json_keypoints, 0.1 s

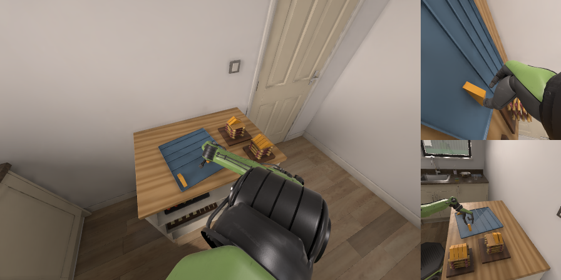R 417 -492 57, -16 -45 -88, 94 -33 0, 19, tips 15 23 124, 15 71 126, 6 44 74, -10 40 66. Base. Head -52 46. Camera 99 -64 732, 43 -55 -72, -79 -61 0
{"arm": {"points": [435.2, -438.2, 162.2, 398.2, -485.7, 56.6, 435.0, -498.6, 56.6], "thumb": [14.8, 23.3, 124.5], "index": [15.4, 70.8, 125.8], "middle": [6.1, 43.6, 73.8], "ring": [-9.8, 40.2, 66.0]}, "base": [0.0, 0.0, 0.000], "head": [-0.909, 0.805]}

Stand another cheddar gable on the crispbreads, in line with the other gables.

{"arm": {"points": [434.3, -440.2, 150.6, 397.6, -486.4, 44.3, 434.1, -499.2, 44.3], "thumb": [15.0, 23.2, 124.5], "index": [15.3, 70.5, 125.8], "middle": [6.0, 43.7, 74.0], "ring": [-9.8, 40.2, 66.1]}}
